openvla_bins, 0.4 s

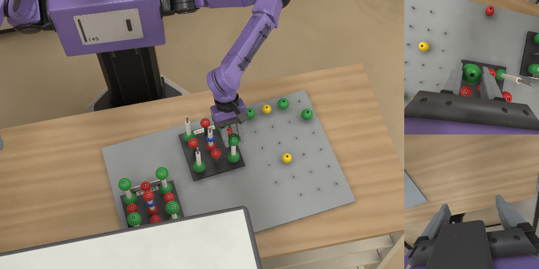R -603 32 1656, 4 47 88, -99 13 -2, 94. L 92 15 1783, 16 78 60, -95 28 -10, 36. Base. Camera 2542, -4 -47 -88

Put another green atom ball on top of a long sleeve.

128 128 128 128 128 128 255 128 128 127 128 128 128 126 128 128 128
